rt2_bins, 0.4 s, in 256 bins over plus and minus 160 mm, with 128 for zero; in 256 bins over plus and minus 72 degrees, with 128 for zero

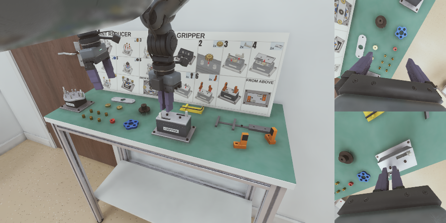R 459 49 101, 0 0 -100, -25 -97 0, 14. L 458 291 169, 4 -13 -99, -97 -24 -1, 94. Base. Camera -35 -183 415, 77 36 -52, 39 -92 -5

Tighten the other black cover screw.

0 128 129 128 128 128 209 217 128 128 128 128 128 128 0 128 128 128
